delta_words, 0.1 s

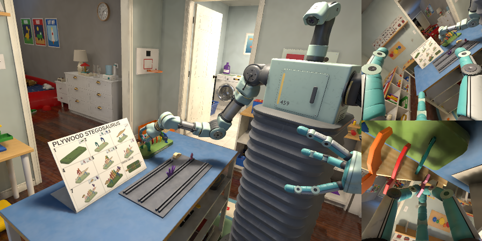R -192 529 1190, -63 64 44, -56 1 -83, 1, tips 0 -11 146, 6 5 144, -5 5 145. L 316 237 473, -76 7 65, 65 16 74, 142, tips 0 82 147, 71 -41 147, -71 -41 147. Base. Camera 652, 2 32 95, 100 -7 0

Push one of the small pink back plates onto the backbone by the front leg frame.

R down 10 away 1 tipaway 0 open 17t500523486i478486481m523484480 L tipaway 0
